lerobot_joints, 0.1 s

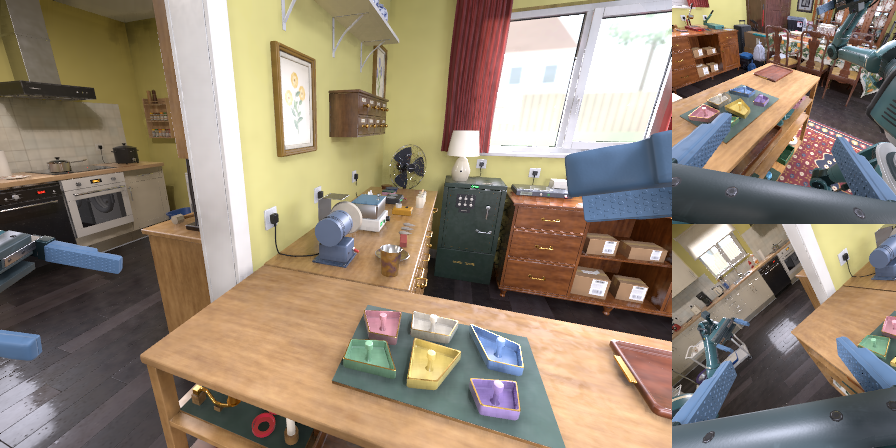R joints 76 53 -7 134 -77 81 49, 315 -142 485, 55 78 -29, 71 -62 -32, 110. L joints 21 59 24 111 -48 90 -43, 356 287 365, 20 -94 -28, -98 -16 -13, 110. Torso joints 394. Base. Head 5 18. Camera 122 7 525, 95 8 -32, 8 -100 0
{"right_j1.pos": 75.9, "right_j2.pos": 53.0, "right_j3.pos": -6.7, "right_j4.pos": 134.1, "right_j5.pos": -77.5, "right_j6.pos": 81.2, "right_j7.pos": 49.0, "right_grip.pos": 100, "left_j1.pos": 21.3, "left_j2.pos": 58.9, "left_j3.pos": 23.7, "left_j4.pos": 110.9, "left_j5.pos": -47.5, "left_j6.pos": 89.8, "left_j7.pos": -42.9, "left_grip.pos": 100, "t1.pos": 393.7, "forward.pos": 0.0, "left.pos": 0.0, "turn_left.pos": 0.0, "pan.pos": 4.6, "tilt.pos": 18.4}

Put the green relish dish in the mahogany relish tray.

{"right_j1.pos": 76.0, "right_j2.pos": 53.0, "right_j3.pos": -6.8, "right_j4.pos": 134.1, "right_j5.pos": -77.5, "right_j6.pos": 81.2, "right_j7.pos": 49.1, "right_grip.pos": 100, "left_j1.pos": 21.4, "left_j2.pos": 58.9, "left_j3.pos": 23.6, "left_j4.pos": 110.8, "left_j5.pos": -47.5, "left_j6.pos": 89.8, "left_j7.pos": -43.0, "left_grip.pos": 100, "t1.pos": 393.7, "forward.pos": 6.7, "left.pos": -33.5, "turn_left.pos": 5.2, "pan.pos": 4.6, "tilt.pos": 18.4}
